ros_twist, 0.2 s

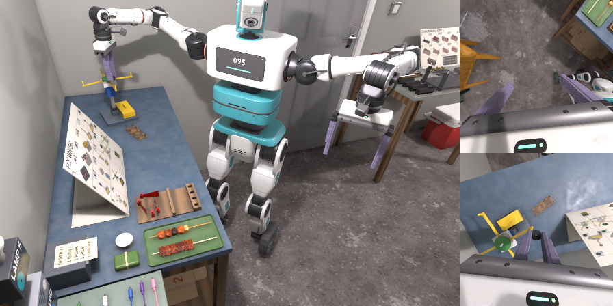R 227 -589 285, 0 1 -100, 91 41 0, 26. L 351 472 325, 0 0 -100, 0 -100 0, 128. Base. Camera 1170 453 871, -72 -33 -60, -45 89 5

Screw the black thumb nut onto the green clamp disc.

right_twist: {linear: {x: -0.129, y: -0.196, z: 0.023}, angular: {x: 0.00, y: 0.01, z: 0.50}}
right_gripper: {position: 0.000}
left_twist: {linear: {x: 0.000, y: 0.000, z: 0.000}, angular: {x: 0.00, y: 0.00, z: 0.00}}
left_gripper: {position: 0.128}
cmd_vel: {linear: {x: 0.000, y: 0.000}, angular: {z: 0.00}}
